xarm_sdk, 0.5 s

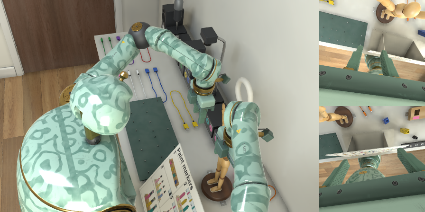R 411 -131 455, 0 0 -100, 0 -100 0, 110. L 443 123 396, 1 0 -100, -8 -100 0, 40. Base. Camera 1 -618 1322, 26 64 -72, 94 -33 4
right.set_servo_cartesian([411.5, -130.9, 455.3, 180.0, 0.3, 0.1])
right.set_gripper_position(850)
left.set_servo_cartesian([442.7, 122.9, 396.3, -179.9, -0.5, -4.8])
left.set_gripper_position(312)
base.move(0.0, 0.0, 0.0)

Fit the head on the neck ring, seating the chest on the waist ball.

right.set_servo_cartesian([411.6, -131.1, 455.2, 179.9, 0.2, 0.1])
left.set_servo_cartesian([442.2, 124.2, 396.1, -179.8, -0.2, -4.8])
base.move(0.0, 0.1, 0.0)
